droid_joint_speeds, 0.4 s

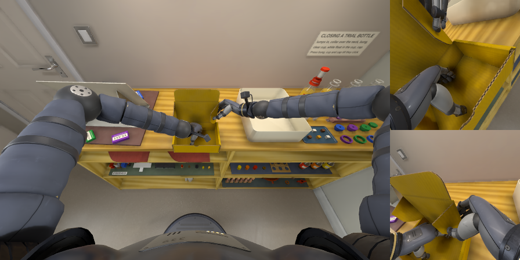R joints 100 40 -135 91 65 10 95, 601 -95 985, -8 78 -62, 100 9 -1, 29, tips 14 21 125, 21 65 126, 4 64 126, -13 68 121, -27 67 109. L joints 87 15 -125 93 37 -43 88, 541 -5 856, 1 0 -100, -91 41 0, 78, tips 15 1 124, 21 -95 125, 3 -90 124, -12 -94 122, -28 -95 107. Torso joints 754. Base. Head 0 52. Camera 121 0 1459, 62 0 -78, 0 -100 0

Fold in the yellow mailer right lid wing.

[0.01, -0.07, -0.02, -0.04, 0.01, 0.01, 0.04, 0.93, 0.001, 0.043, -0.010, 0.000, -0.016, -0.005, 0.000, -0.007, -0.005, 0.000, -0.018, 0.000, 0.000, -0.012, 0.000, 0.00, 0.00, 0.00, 0.00, 0.00, 0.00, 0.00, 0.20, 0.000, 0.000, 0.000, 0.000, 0.000, 0.000, 0.000, 0.000, 0.000, 0.000, 0.000, 0.000, 0.000, 0.000, 0.000, 0.000, 0.000, 0.000, 0.000, 0.00, 0.00]
